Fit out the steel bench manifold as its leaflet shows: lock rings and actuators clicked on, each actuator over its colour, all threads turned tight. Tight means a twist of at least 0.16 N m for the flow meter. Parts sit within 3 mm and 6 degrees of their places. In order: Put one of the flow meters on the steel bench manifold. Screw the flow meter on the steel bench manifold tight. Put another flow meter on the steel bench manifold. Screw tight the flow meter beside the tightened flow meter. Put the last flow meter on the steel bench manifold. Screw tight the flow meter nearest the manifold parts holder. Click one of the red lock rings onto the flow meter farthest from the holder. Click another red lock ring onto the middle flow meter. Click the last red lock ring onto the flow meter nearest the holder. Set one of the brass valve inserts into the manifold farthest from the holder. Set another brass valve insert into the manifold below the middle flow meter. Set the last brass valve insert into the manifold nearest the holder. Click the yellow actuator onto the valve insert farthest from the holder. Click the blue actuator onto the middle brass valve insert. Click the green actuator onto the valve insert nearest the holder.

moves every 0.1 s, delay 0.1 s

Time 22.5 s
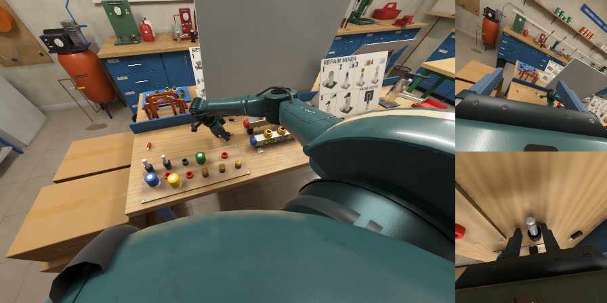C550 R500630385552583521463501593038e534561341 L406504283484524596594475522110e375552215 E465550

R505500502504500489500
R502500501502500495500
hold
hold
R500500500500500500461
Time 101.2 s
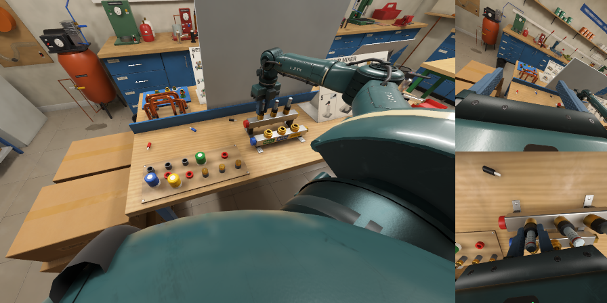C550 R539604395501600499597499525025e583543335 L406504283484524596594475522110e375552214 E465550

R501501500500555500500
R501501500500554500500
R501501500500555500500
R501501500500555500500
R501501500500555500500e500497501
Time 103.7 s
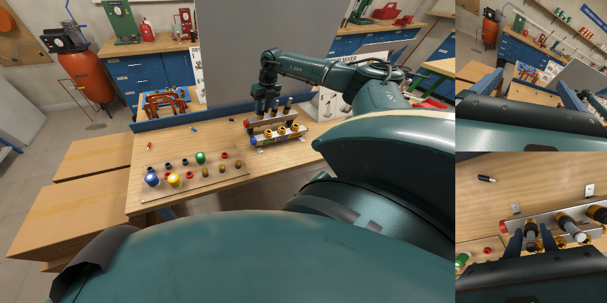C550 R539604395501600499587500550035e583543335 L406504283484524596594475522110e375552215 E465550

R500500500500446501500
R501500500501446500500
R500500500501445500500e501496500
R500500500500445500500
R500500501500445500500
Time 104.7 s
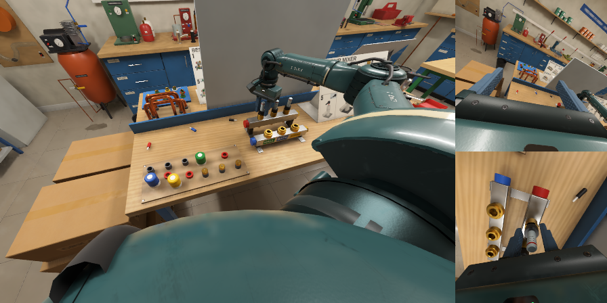C550 R539604395500600500415500552035e584543334 L406504283484524596594475522110e375552214 E465550

R500500500500458500500
R500500500500469500500
R500500500500480500500
R500500500500490500500
hold
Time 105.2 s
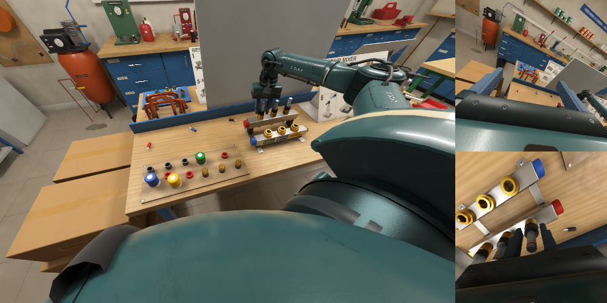C550 R539604395500600499400500494035e584543334 L406504283484524596594475522110e375552214 E465550

hold
R500500500500507500482
R500500500500515500500
R500500500500527500500e501497499
R500500500500537500500
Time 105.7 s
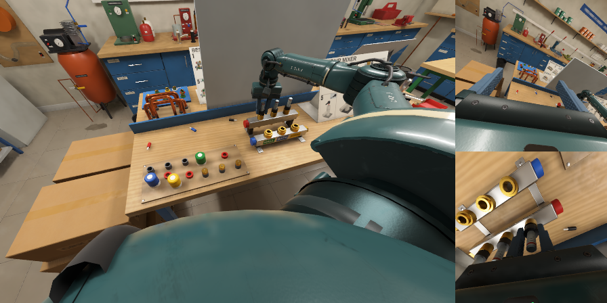C550 R539604395500600500400500509026e584543334 L406505283484524596594475522110e375552214 E465550

R500500500500546500500
R500500500500552500500
R501500500500554500500
R501500500499555500500
R501500500499555500500
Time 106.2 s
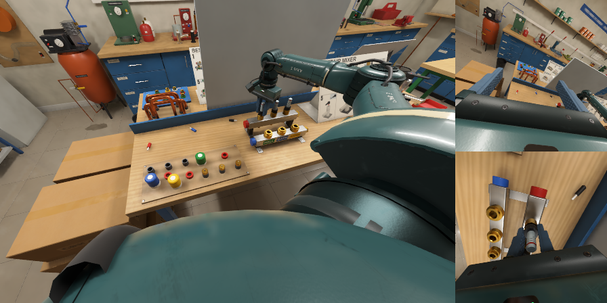C550 R539605395500600500447500585026e583543334 L406505283484524596594475522110e375553214 E465550

R501500500500554500500
R501500500500555500500e500497501
R501500500499555500500
R501500500499555500500
R501500499499555500500
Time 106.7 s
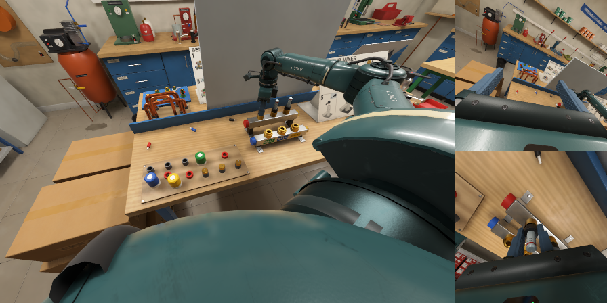C550 R539604395500600500546500589026e583542334 L406504283484524596594475522110e375552215 E465550

R501500499499555500500
R501500499499554500500
R501500499499555500500
R500500499499555500500
R500500499499555500500e500496500
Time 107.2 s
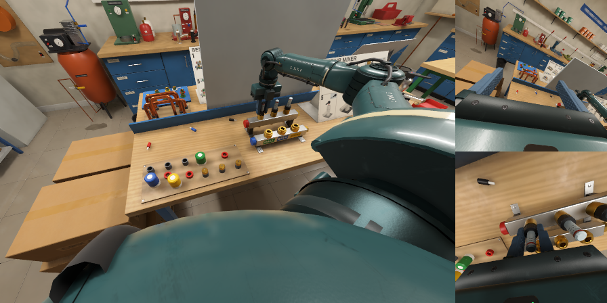C550 R539604395501600499600499505026e583543334 L406504283484524596594475522110e375552214 E465550

R500499499499555500500
R500499499499555500500
R500499499500554500500
R500499499500554500500
R500499499500554501500
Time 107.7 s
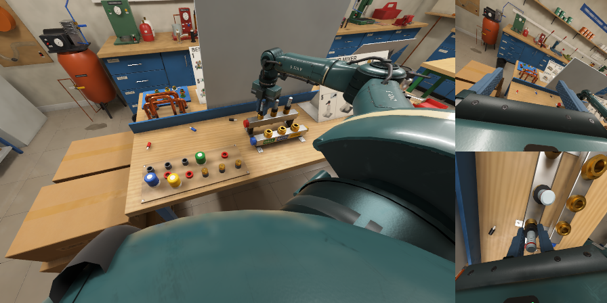C550 R539604395501600499555499416026e583542334 L406504283484524596594475522110e375552214 E465550

R500499499500549501500
R500499499500543500500
R500499500500531500500
R500499500500519500510
R500499500500503500500
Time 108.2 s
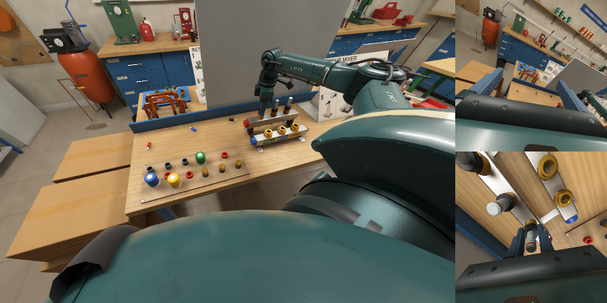C550 R539604395500600499481499402025e583543334 L406504283484524596594475522110e375552215 E465550

R500499500500488500500
R500500500500474500500
R500500500500463500500
R500500500500454500500
R500500500500448500500
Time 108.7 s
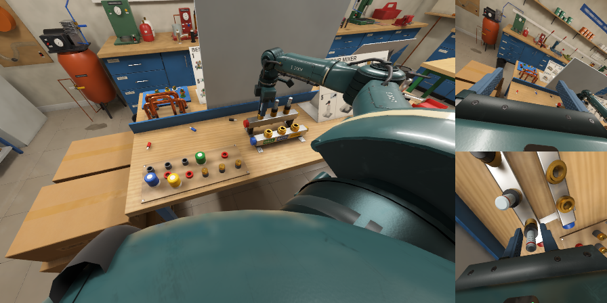C550 R539604395500600499522499403036e583543334 L406504283484524596594475522110e375552215 E465550

R500501500500445500500e499497501
R500501500500445500500
R500500500500446500500
R500500500500445500500
R500499500500445500500
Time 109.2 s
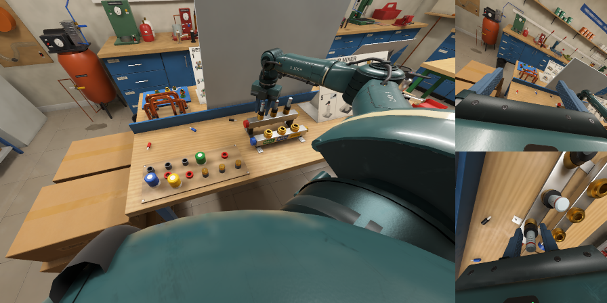C550 R539604395501600499595499469036e583543335 L406504283484524596594475522110e375552214 E465550

R500499500500445500500
R500500500500446501500
R500501500500446501500
R500500500501445500500
R500500500501445500500e501496500
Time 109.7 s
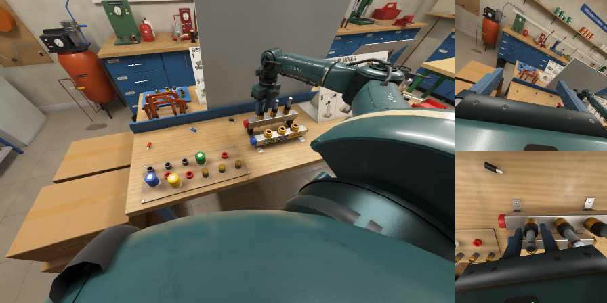C550 R539604395500600499575500566036e583543334 L406504283484524596594475522110e375552214 E465550

R500500500500446500500
R500500500500445500500
R500500500500445500500
R500500500500445500500
R500500500500445500500
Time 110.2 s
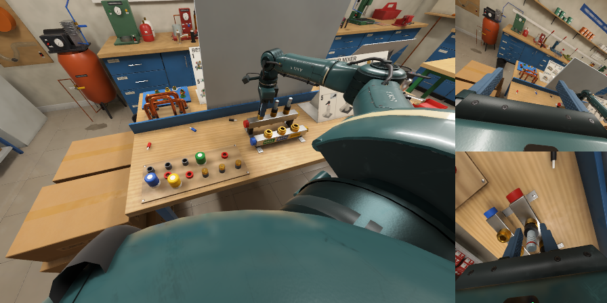C550 R539604395500600500481500598036e583543334 L406504283484524596594475522110e375552214 E465550

R500500500500445500500
R500500500500446500500
R500500500500447500500
R500500500500451500500
R500500500500458500500
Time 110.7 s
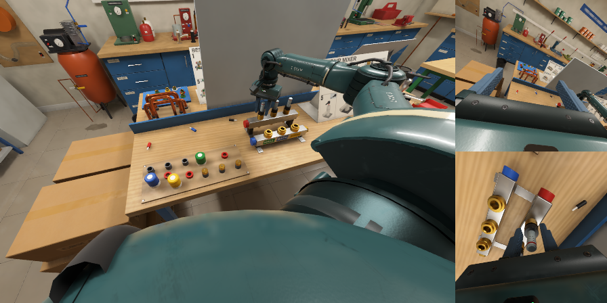C550 R539604395500600500406500535036e583543334 L406504283484524596594475522110e375552214 E465550

R500500500500469500500
R500500500500480500500e501496499
R500500500500490500500
hold
hold
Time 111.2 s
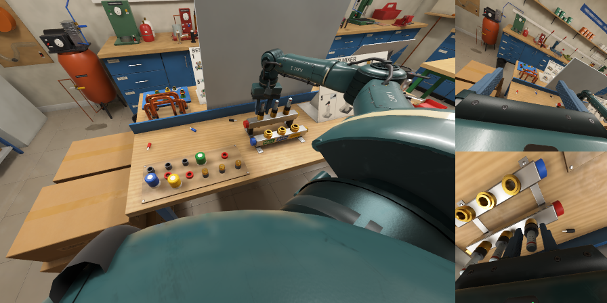C550 R539604395500600500400500493035e583543334 L406505283484524596594475522110e375553214 E465550

R500500500500507500482
R500500500500516500500
R500500500500527500500
R500500500500537500500
R500500500500546500500
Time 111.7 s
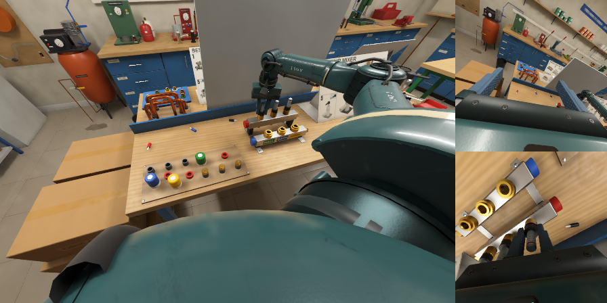C550 R539604395500600500403500524026e583543334 L406505283484524596594475522110e375553214 E465550

R500500500500551500491
R500500500500554500500
R501500500500555500500
R501500500500555500500
R501500500500554500500e500496501
